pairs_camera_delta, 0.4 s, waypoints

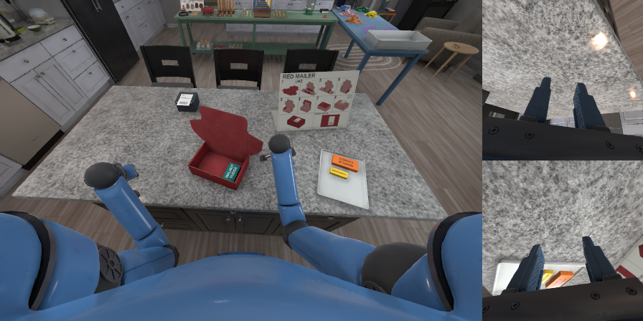R 224 6 779, 38 29 88, -30 -86 42, 56. L -458 66 662, -31 11 94, -82 47 -33, 34. Base. Head 0 55. Camera 1758, 0 -57 -82

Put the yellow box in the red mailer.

R: position x=+148 y=-5 z=+14 rotation rx=-0.7 ry=+14.2 rz=+22.1 grip=-3 | L: position x=+0 y=+0 z=+0 | base forward=+0 left=+0 turn_left=+0.0
